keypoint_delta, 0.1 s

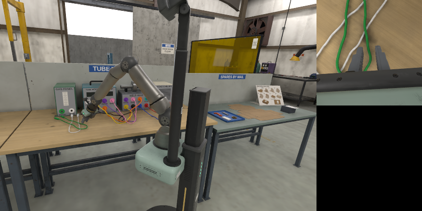R -520 494 1176, -51 82 25, 44 0 90, 24. Base. Camera 530, 1 28 96, 100 -5 0

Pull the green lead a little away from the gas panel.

R496514501500499501500499501
